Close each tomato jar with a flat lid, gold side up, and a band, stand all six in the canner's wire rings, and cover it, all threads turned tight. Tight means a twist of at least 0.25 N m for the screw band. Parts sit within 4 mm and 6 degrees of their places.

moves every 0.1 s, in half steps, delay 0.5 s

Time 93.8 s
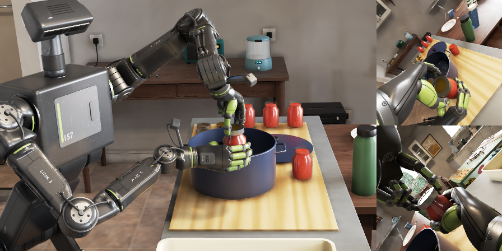C519 R534652642569507572572495431049t516513624i521577625m504577625r488580621l473585610e426672578 L531637637500600501465501406065t515493624i523413625m506413625r490460566l479461560e507572684

Lt500487500i500512500m500512500
L498498499t500494500i500502500m500501500l500500499
Lt501479497i499507499m500506498r500500498l500500498
Lt503466492i499514498m500512496r500500497l501500497
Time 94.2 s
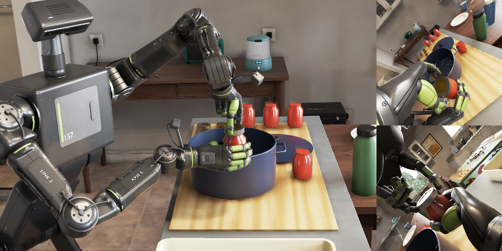C519 R534652642569507572572495431049t516513624i521577625m504577625r487580621l473585610e426672579 L531637637500600501473501404065t515493624i523413625m506413625r490460566l479461560e506572683

L496498500500510500500t503464491i499517497m499515495r500500497
L496498500500546500500t504463490i498520496m499519495r500500497l501499497
L497498501500580500500r500500497e498490547
L496498500499596502500m500518495r500500497l500500498
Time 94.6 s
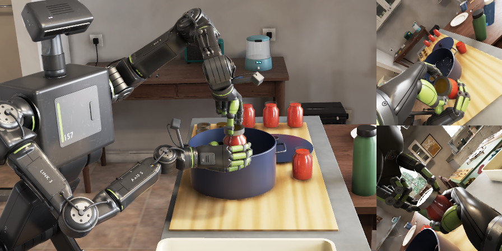C519 R534652642569507572572495431049t516513624i521577625m504577625r487580621l473585610e426672578 L531637637500600501473501404053t515488624i524420626m506421626r490460566l479461560e506572683

L496498500499598502500m500517495r500500497l500500498
L496498500500598500500e502508581
L496498498502598501500t502463489r500499497l500499498
L494498498502598501500
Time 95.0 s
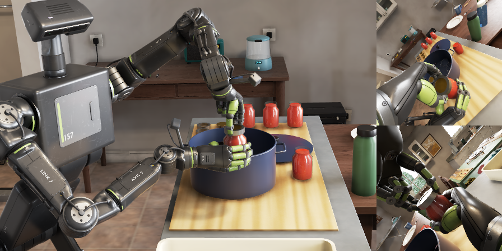C519 R534652642569507572572495431049t516513624i521577625m504577625r487580621l473585610e426672579 L531637637500600501460501409051t515485624i524420625m506421625r490460562l479461556e506571685

L494500499499598502500e502544598
Rt501531494 L495500502499598502500r499499499l500499499
L495498502502598501500
L496500500502598501500
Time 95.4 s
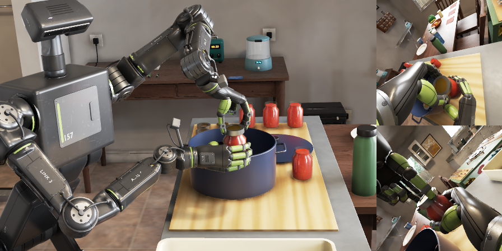C519 R534652642569507572572495431049t516513624i521577625m504577625r487580621l473585610e426672578 L531637637500600500409501458050t516486624i523420625m505421625r490460559l479460554e506571701

L496498498501596503500t502464490r500499499l500499499e493548551
L496498498499592502500
L494498498500588500500e506544516
Rt504532494 L496498498500588500500e517554501
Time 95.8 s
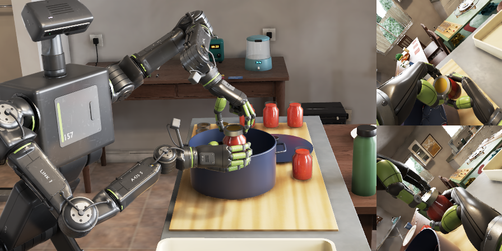C519 R534652642569507572572495431048t515513624i521577625m504577625r487580621l473585610e426672578 L531637637500600501404500530050t516485624i523419625m505421625r490459557l479459552e506580721

L496498500499592502500e524552484
L497498501499588502500
L496498498500580500500
L494498498500574500500
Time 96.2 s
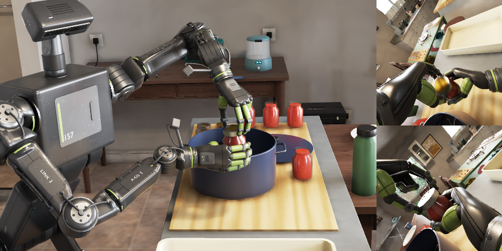C519 R534652642569507572572495431048t514513624i521577625m504577625r487580621l473585610e426672578 L531637638500600501440499580050t515485624i523420625m505421625r490458556l478458551e505591732

L494498499499572502500
L493498501499554502500t498463490m501516496r500499500
Rt505528495i499485498r500494499l500498500 L495498502500528500500
Rt505524496i499487499m500495499r500494499 Lt495464489
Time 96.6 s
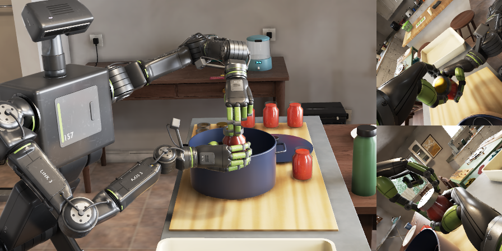C519 R534652642569507572572494431048t514513624i522576625m504577625r487580621l473585610e426672578 L531637638500600501508499600050t515485624i523420625m505421625r490458556l478458551e510600730

Rt505522497i499489499m500496499
Rt504521497m500497499l500498500 Lt493464490i500521497m502516496
L495500502501516498500
Rt504521497 L497500501503540499500e510496465
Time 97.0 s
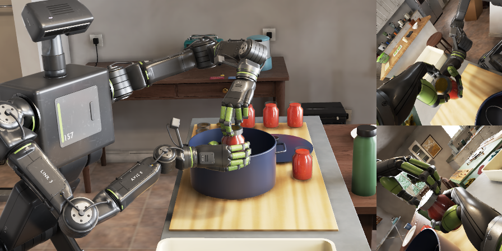C519 R534652642570507571572494430041t514517624i522574624m504573624r488577621l472586609e426672579 L531637637500600500553500585050t520485625i522419625m505422625r490457556l478458551e514601721

Ri499489499l500498500 L497500501503540499500t492464489
Rt503519498m500499500l501497500 L497500503503522499500
Rt502518498i500490499
Rt502517498i500490499l500497500
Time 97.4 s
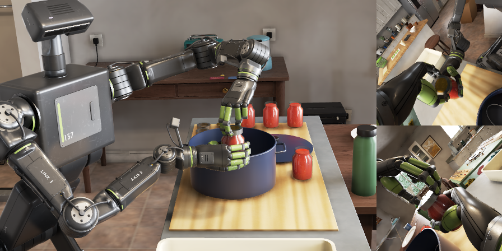C519 R534652642570507571571494430042t515516624i521575625m504572624r487576620l472585609e426672579 L531637637500600500556500583050t520485624i522419625m505421625r490457556l478458551e514601720

Rt502516498i500491499r500498500 Lt490465489i501522496
Rt501508500i500496500r500499500l500499500
Rt500499500i499500500m500501500r500501500l500501500
Rt500498500i500502500m500503500r500503500l500503500
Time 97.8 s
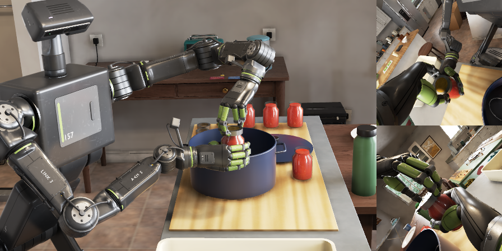C519 R534652642571507570571494430041t516517624i520574625m504571624r487574620l473583609e426673580 L531637637499600499571501571050t519484624i522418625m505421625r490457556l478458551e516601715

Rt500497500i500504500m500505500r500505500l501504500
Rt500490500i501512500m500513501r500513500l501507500 Lt504467491i497519497m499520495
R496500498t499480500i501520500m500525500r501518502l500512497 L498494499t509467492
Ri500518500m500523500r500518501l500507498 Lt512468492i497517497
